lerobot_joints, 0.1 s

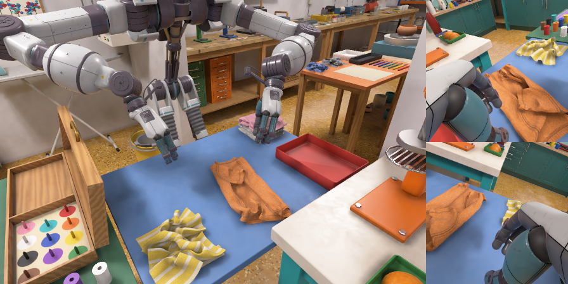R joints 100 83 -100 124 44 -43 72, 601 -359 114, 3 22 -98, 99 -11 1, 40, tips 21 27 153, 30 88 154, 6 88 154. L joints 90 37 -83 105 54 -48 52, 710 -60 125, -10 -30 -95, -89 46 -5, 38, tips 21 -29 153, 30 -87 155, 6 -87 155. Torso joints 486. Base. Camera 1302 -621 585, -73 46 -51, 55 83 -5
{"right_j1.pos": 99.9, "right_j2.pos": 82.5, "right_j3.pos": -100.1, "right_j4.pos": 124.2, "right_j5.pos": 44.3, "right_j6.pos": -43.1, "right_j7.pos": 72.2, "right_grip.pos": 34, "right_thumb_x.pos": 21.3, "right_thumb_y.pos": 27.5, "right_thumb_z.pos": 153.4, "right_index_x.pos": 29.9, "right_index_y.pos": 87.9, "right_index_z.pos": 154.3, "right_middle_x.pos": 5.8, "right_middle_y.pos": 88.1, "right_middle_z.pos": 154.4, "left_j1.pos": 90.5, "left_j2.pos": 36.9, "left_j3.pos": -82.8, "left_j4.pos": 104.8, "left_j5.pos": 54.4, "left_j6.pos": -48.0, "left_j7.pos": 52.3, "left_grip.pos": 32, "left_thumb_x.pos": 20.9, "left_thumb_y.pos": -28.8, "left_thumb_z.pos": 153.4, "left_index_x.pos": 29.6, "left_index_y.pos": -86.8, "left_index_z.pos": 154.8, "left_middle_x.pos": 5.7, "left_middle_y.pos": -87.0, "left_middle_z.pos": 154.7, "t1.pos": 485.6, "forward.pos": 0.0, "left.pos": 0.0, "turn_left.pos": 0.0}

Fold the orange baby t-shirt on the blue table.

{"right_j1.pos": 99.8, "right_j2.pos": 82.3, "right_j3.pos": -100.0, "right_j4.pos": 124.4, "right_j5.pos": 43.6, "right_j6.pos": -43.2, "right_j7.pos": 72.9, "right_grip.pos": 34, "right_thumb_x.pos": 21.2, "right_thumb_y.pos": 27.2, "right_thumb_z.pos": 153.4, "right_index_x.pos": 29.9, "right_index_y.pos": 88.5, "right_index_z.pos": 154.3, "right_middle_x.pos": 5.8, "right_middle_y.pos": 88.6, "right_middle_z.pos": 154.4, "left_j1.pos": 90.4, "left_j2.pos": 36.8, "left_j3.pos": -82.8, "left_j4.pos": 104.9, "left_j5.pos": 54.3, "left_j6.pos": -48.2, "left_j7.pos": 52.6, "left_grip.pos": 32, "left_thumb_x.pos": 21.2, "left_thumb_y.pos": -29.4, "left_thumb_z.pos": 153.4, "left_index_x.pos": 29.5, "left_index_y.pos": -86.8, "left_index_z.pos": 154.8, "left_middle_x.pos": 5.7, "left_middle_y.pos": -87.1, "left_middle_z.pos": 154.7, "t1.pos": 485.6, "forward.pos": 0.0, "left.pos": 0.0, "turn_left.pos": 0.0}
